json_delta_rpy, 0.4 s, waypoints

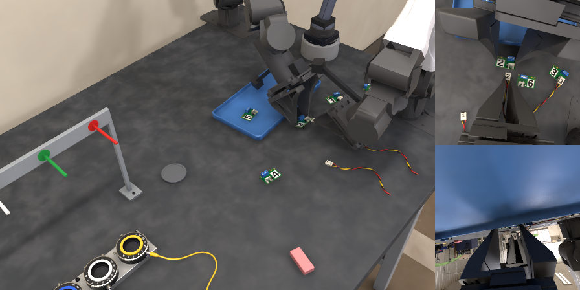R 262 149 13, -4 71 -70, -100 -4 1, 39. L 253 199 33, 2 -55 -84, -100 -4 1, 9. Camera 871 606 652, -45 -56 -69, -74 67 -5

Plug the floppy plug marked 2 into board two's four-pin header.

{"right": {"rotation": {"roll": -0.1, "pitch": -0.1, "yaw": 0.1}, "grip": 0.38}, "left": {"position": {"x": -5.7, "y": -7.3, "z": -5.8}, "rotation": {"roll": -0.1, "pitch": 1.2, "yaw": 0.1}, "grip": 0.00}}
